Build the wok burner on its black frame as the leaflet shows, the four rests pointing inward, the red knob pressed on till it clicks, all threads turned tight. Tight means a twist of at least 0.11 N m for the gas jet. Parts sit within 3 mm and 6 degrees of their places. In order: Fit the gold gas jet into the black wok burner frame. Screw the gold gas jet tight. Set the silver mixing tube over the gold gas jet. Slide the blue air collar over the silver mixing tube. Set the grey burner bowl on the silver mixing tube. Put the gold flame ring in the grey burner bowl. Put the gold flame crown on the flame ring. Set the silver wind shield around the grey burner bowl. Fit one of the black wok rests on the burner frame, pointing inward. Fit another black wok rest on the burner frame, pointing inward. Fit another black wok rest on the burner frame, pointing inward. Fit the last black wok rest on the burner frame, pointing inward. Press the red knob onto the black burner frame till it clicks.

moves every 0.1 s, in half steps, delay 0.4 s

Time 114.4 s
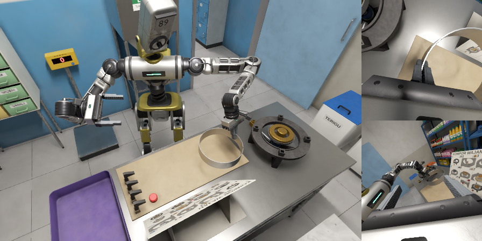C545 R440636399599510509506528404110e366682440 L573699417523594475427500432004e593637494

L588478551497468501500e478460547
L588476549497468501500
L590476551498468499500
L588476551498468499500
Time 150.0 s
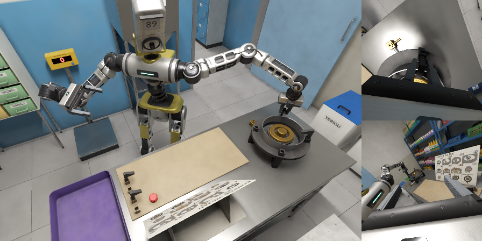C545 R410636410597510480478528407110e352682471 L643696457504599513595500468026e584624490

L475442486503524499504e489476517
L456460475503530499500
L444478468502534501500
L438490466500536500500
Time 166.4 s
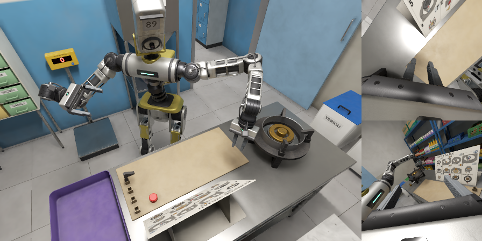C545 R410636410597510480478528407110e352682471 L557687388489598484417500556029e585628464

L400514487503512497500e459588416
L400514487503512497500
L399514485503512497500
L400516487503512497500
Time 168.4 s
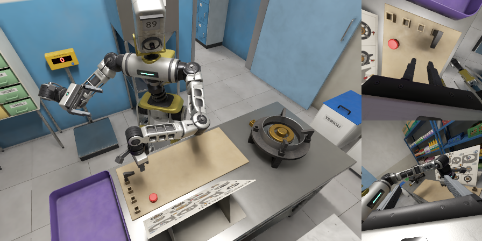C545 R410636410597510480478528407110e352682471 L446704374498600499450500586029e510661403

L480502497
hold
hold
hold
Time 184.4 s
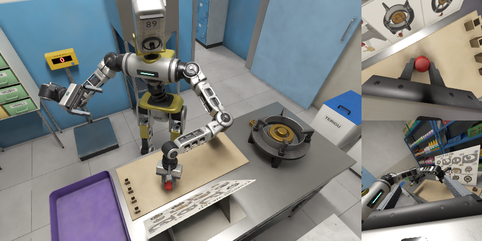C545 R410636410597510480478528407110e352682471 L486725363494597475402499520036e547670415

L586492565503482499500
L586492567503482499500
L584494566500480500500
L582494566500480500500
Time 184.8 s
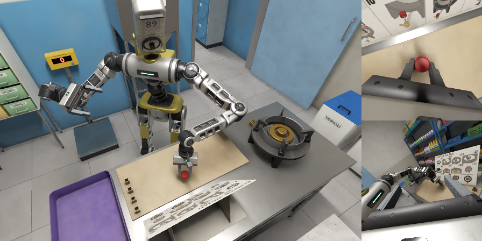C545 R410636410597510480478528407110e352682471 L508723378498596473400499503036e569663431

L581492567502482501500
L581492569502482501500
L581494569500480500500e516418581
L581494569500480500500e505420581
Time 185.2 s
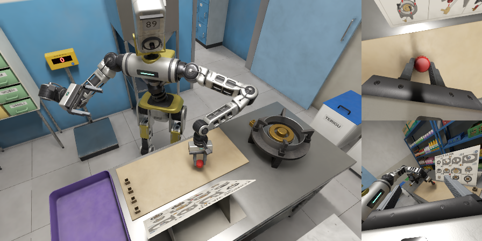C545 R410636410597510480478528407110e352682471 L527722393502596474401499488036e582649448

L581492569500482500500
L579492573503482499500
L579492573503480499500
L577492572500480500500
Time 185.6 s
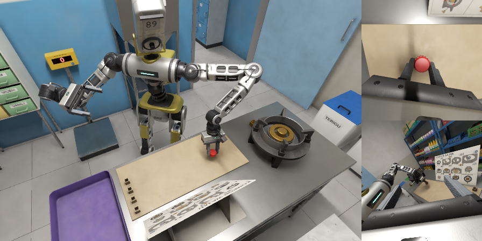C545 R410636410597510480478528407110e352682471 L545720409506596474404499473036e586630466

L577492572500482500500
L577494574501482498500
L577494574501480498500
L577492574500480500500
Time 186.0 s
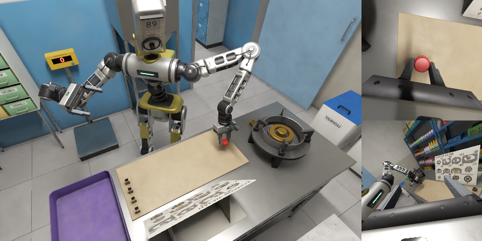C545 R410636410597510480478528407110e352682471 L562718425510597476409499459036e581613482

L576492576502482501500
L573494577502482501500
L573494577500480500500
L574492575501480498500e485468415
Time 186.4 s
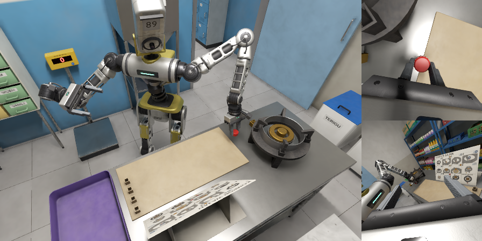C545 R410636410597510480478528407110e352682471 L577717439513596477415499448036e575605490

L569492571501482498500e496486409
L554494559500486500500e503502441
L542494546500488500500e506508472
L533496536500490500500e508510484
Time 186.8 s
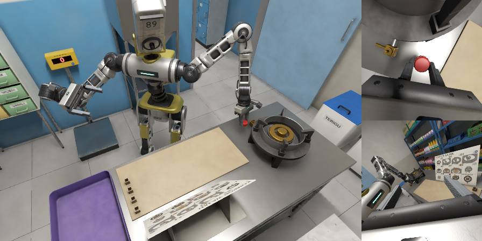C545 R410636410597510480478528407110e352682471 L596715459517597480424499435036e568593480

L525498529500494500500e508510490
L513500516500496500500e504506495
L504500506e500502500
hold
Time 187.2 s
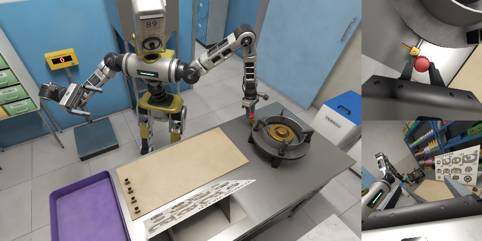C545 R410636410597510480478528407110e352682471 L605714469518597481430499428036e569594472

hold
hold
L509504493
L518512487
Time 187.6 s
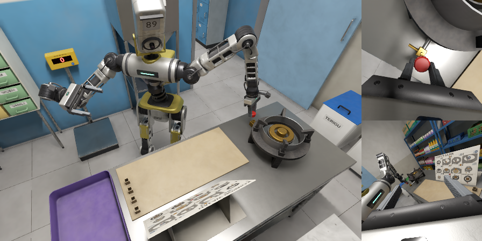C545 R410636410597510480478528407110e352682471 L608714472519597482432499426036e570595471

L520522486
L520528488
L511528494
L503524497
L500520500
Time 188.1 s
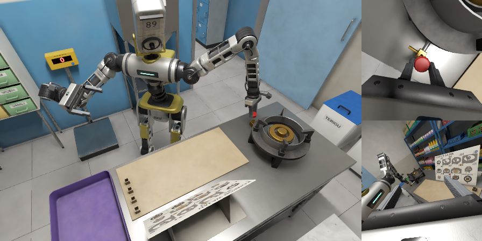C545 R410636410597510480478528407110e352682471 L610716471519597482432499427036e572598468

L500520500
L502520501e510514512
L501518503e510514512
L501522503e510516508
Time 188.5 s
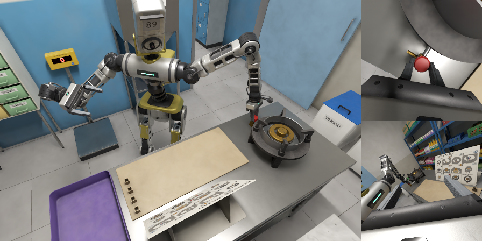C545 R410636410597510480478528407110e352682471 L612722469519596482432499427036e576602470

L501524503e509516505
Le509518504
hold
hold
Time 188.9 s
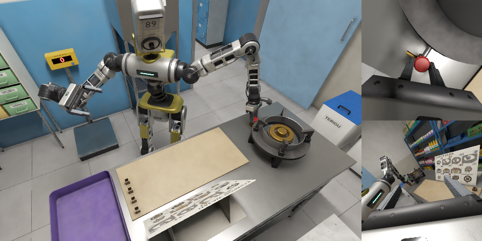C545 R410636410597509480478528407110e352682471 L612724469520596481432500427036e577604472

hold
L501518503
L501510503
L501502503
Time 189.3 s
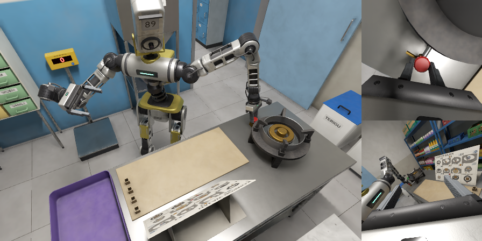C545 R410636410597509480478528407110e352682471 L612724469520596481432500427036e577604473

L501496503
L501492503
hold
hold
hold
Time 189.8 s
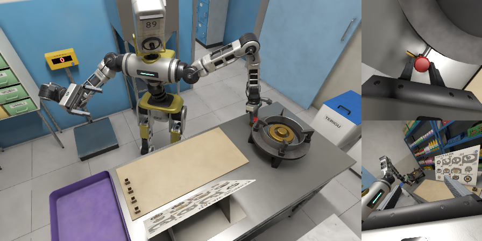C545 R410636410597510480478528407110e352682471 L612724469519596482432499427036e576603472

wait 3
L501496503500500500514
hold
L499488502
L497476501498500499500
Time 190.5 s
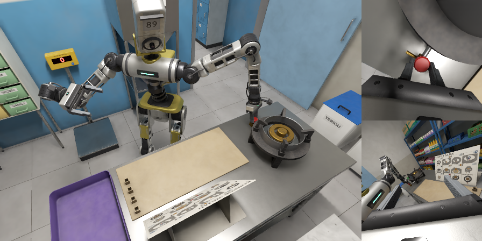C545 R411636410597510480478528407110e352682471 L612724469519597482432499427036e576603471

L492450510497500497500
L487430523497500497500e459446506
L481430540497500497500e457446511
L474440550497500497500e464460499
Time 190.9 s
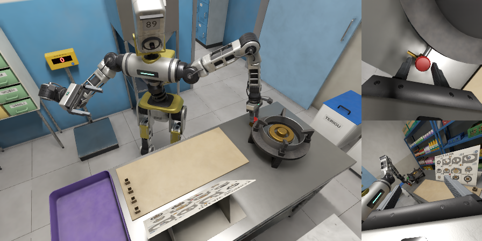C545 R411636410597510480478528407110e352682471 L613720470519596482432499427050e575601470

L477456543497500497500e474476484
L485470528e486490480
L491484518498500499500e495498481
L496492511e499502485
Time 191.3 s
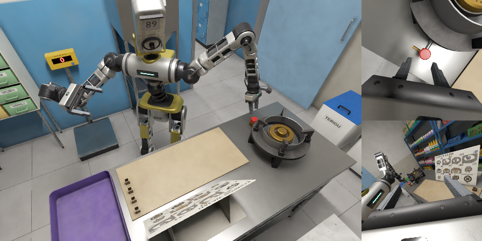C545 R410636410597510480478528407110e352682471 L609707476522595480432500427050e568592472

hold
hold
hold
hold
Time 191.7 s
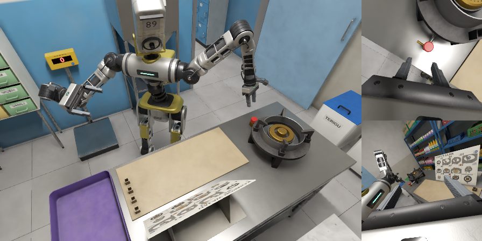C545 R410636410597510480478528407110e352682471 L606701482523595478432500427050e564589467

hold
hold
hold
hold
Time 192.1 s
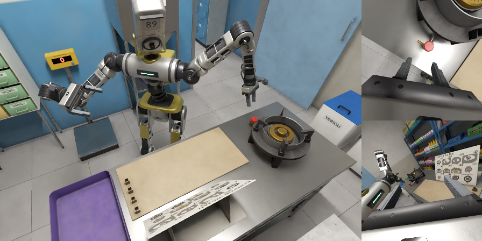C545 R410636410597510480478528407110e352682471 L606701482523595478432500427050e564589467

hold
hold
hold
hold
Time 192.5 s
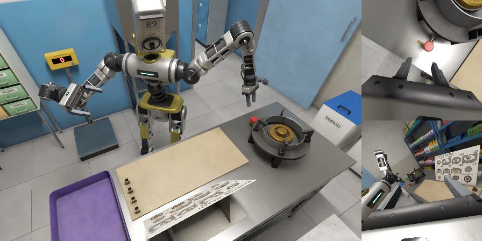C545 R410636410597510480478528407110e352682471 L606701482523595478432500427050e564589467

done
